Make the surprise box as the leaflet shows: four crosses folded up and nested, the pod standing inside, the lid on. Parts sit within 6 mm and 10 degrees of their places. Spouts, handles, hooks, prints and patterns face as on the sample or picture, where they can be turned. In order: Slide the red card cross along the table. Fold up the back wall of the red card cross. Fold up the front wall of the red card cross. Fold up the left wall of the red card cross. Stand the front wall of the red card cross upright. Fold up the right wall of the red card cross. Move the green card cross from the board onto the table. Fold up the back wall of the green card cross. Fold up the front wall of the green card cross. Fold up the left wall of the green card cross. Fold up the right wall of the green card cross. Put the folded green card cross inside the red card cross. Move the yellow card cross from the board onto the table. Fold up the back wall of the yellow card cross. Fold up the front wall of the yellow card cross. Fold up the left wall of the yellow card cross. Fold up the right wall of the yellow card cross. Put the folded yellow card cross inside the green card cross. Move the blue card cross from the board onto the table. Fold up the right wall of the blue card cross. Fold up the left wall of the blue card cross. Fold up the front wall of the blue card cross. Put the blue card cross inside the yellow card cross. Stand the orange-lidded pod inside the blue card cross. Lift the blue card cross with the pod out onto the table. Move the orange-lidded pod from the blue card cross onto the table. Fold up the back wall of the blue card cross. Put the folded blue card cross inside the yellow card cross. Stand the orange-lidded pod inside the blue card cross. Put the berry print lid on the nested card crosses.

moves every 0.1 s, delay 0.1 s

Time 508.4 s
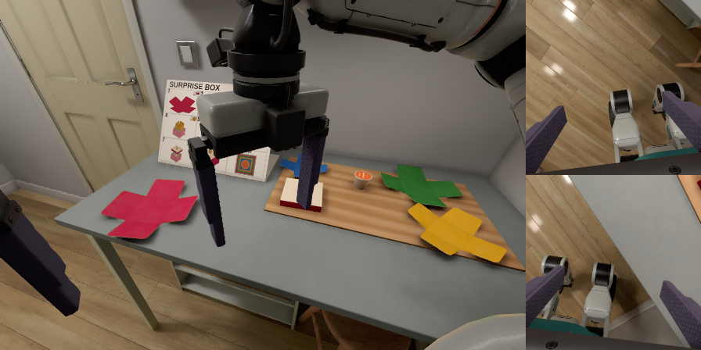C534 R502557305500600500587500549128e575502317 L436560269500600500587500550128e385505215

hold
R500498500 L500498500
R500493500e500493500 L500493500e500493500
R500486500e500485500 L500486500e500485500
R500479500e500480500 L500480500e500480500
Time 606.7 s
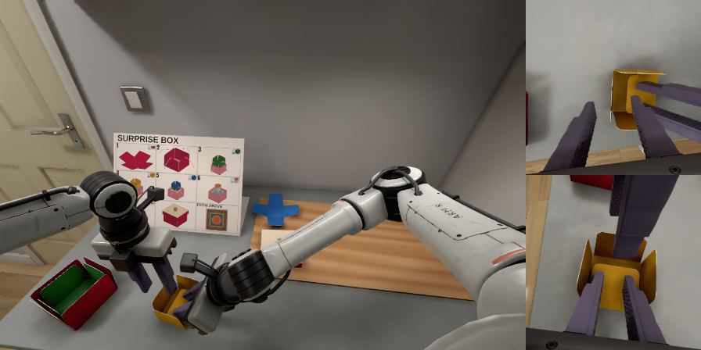C534 R455632311438576518528500596026e564562327 L445619314504600499600496505066e401539253

L513499496494457494524e499501499
L513500497493456495500
L514499496492456495500
L514500496491458495500
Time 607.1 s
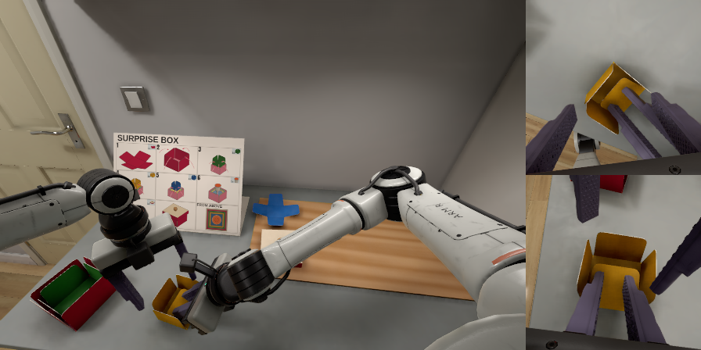C534 R454632311438576518528500596026e564562327 L451618313515599496574492567100e401540253

L512506497491462496500
L511513497492468497500e501505501
L507516498495481499500
L502514500498494499460
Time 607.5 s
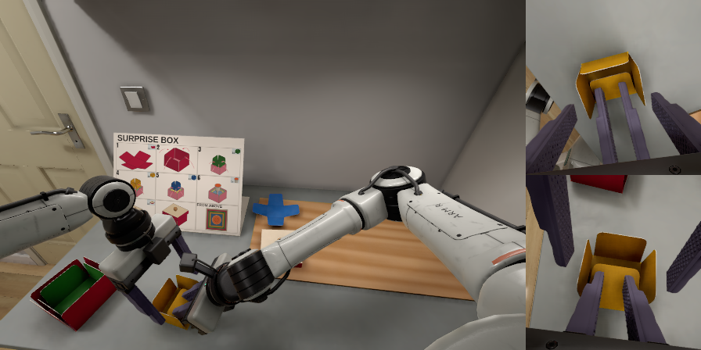C534 R454632311438576518528500596026e564562327 L457622311523597494530499596100e402542253

L500509500500499500460
L499503500500500500460
hold
hold
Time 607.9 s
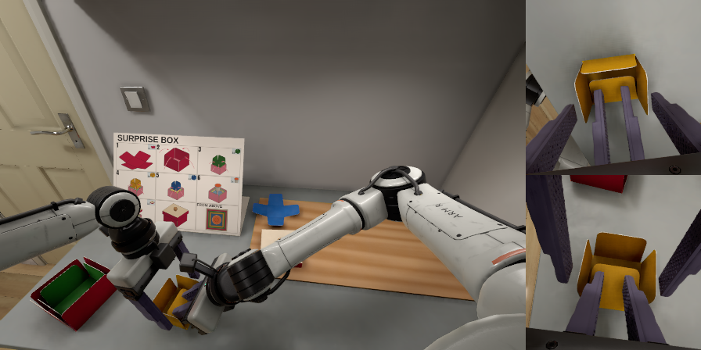C534 R454632311438576518528500596026e564562327 L457625311523597493527500596091e402544253

L500500500500500500478
hold
hold
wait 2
R502496499
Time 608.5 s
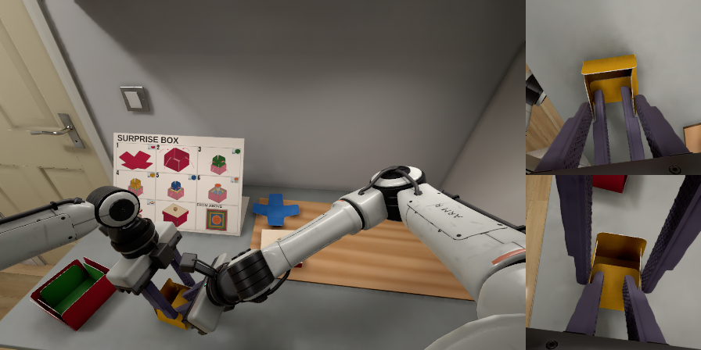C534 R454632311438576518528500596026e564562327 L457625311523597493527500596058e402544253

R506491498 L500500500500500500497
R516484495499500498500
R527479492499500496500 L500500500500500500509
R534475491499500495500
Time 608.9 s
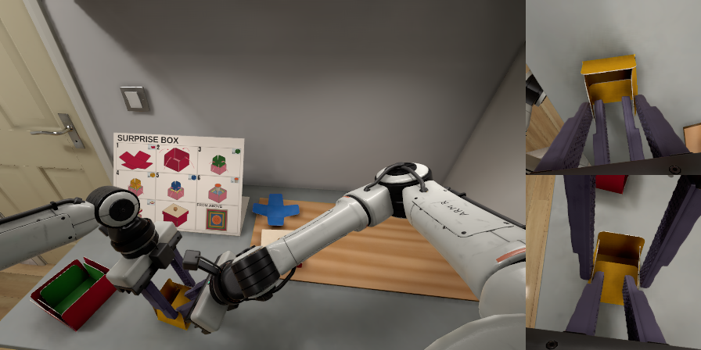C534 R460627310440578517528500596026e569557327 L457625311523597493527500596056e402544253

R535475491498500495500 L500500500501500500497
R529482492498500495500
R523491496497501494540e512482499 L500499500
R527494509491511493540 L500494500
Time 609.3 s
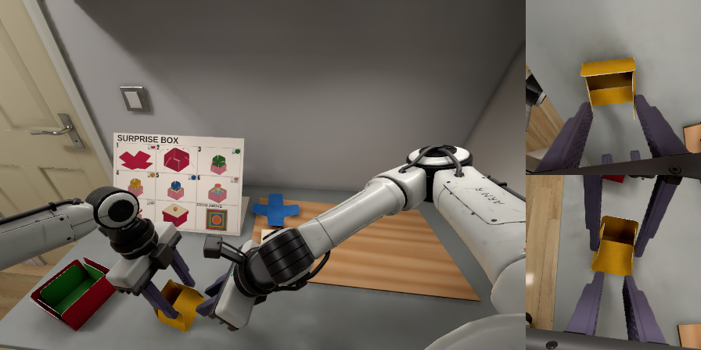C534 R474618306445582516528500596026e578549326 L457625311523597494527500596056e401544253

R534495523484522493540 L500487500
R533497534481531494540 L500476500
R529499542480537496527 L498466500
R526500545481539497500 L488461501500501500509
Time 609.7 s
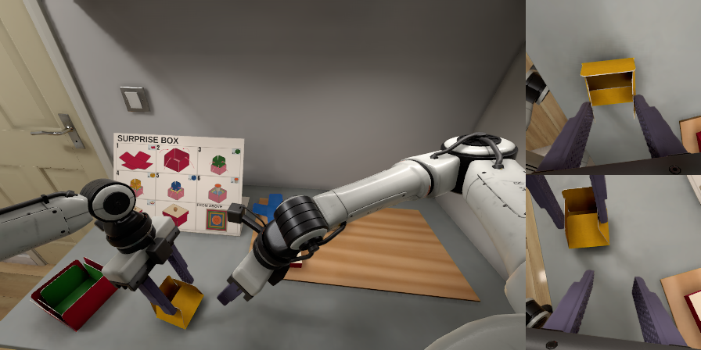C534 R487616317458590512562518577068e589544322 L456617311523597494527499596056e400539252

R526501546482540497500 L476462502499502500500
R526501546483540497500 L462475503499502500500e490487489
R526501545484540496500 L452490504500503500500e489495489
R526501545486541496500 L448498504500503500500e490500490
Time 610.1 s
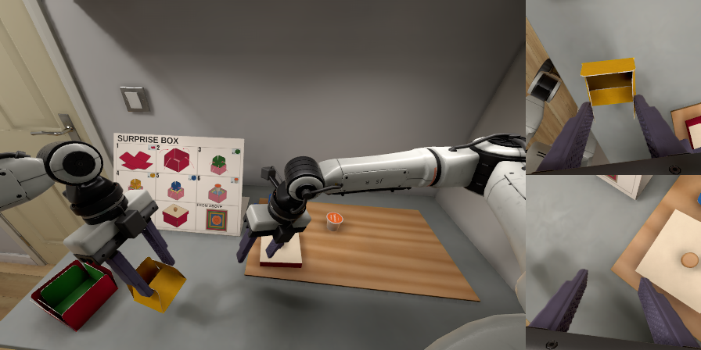C534 R498617335468594509592529528068e593544320 L446604312523597493529500596056e397534249

R526500546487542496500e497495502 L448501504500503500500
R527500546488542495500 L448500504500503501500
R526501545490541494500 L447501504500502501500
R526501545491542494500 L448501504500502501500
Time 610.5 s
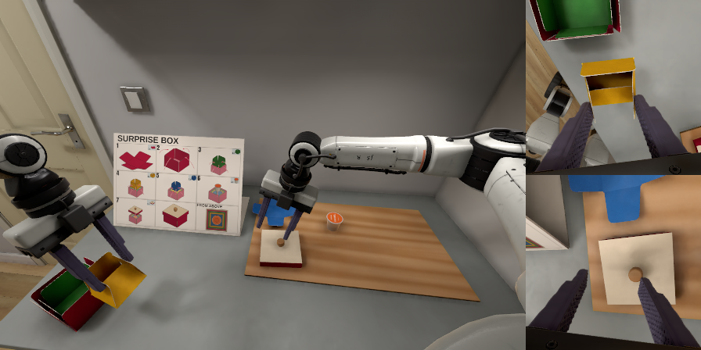C534 R511617358480598505586520454068e590543322 L420603314523597492534500594056e393535245

R526501546492543494500 L451501504500503501500
R526504546494543494500 L459500503
R526507544495542494500 L468500503500502501500
R524510539497538494500 L478500502
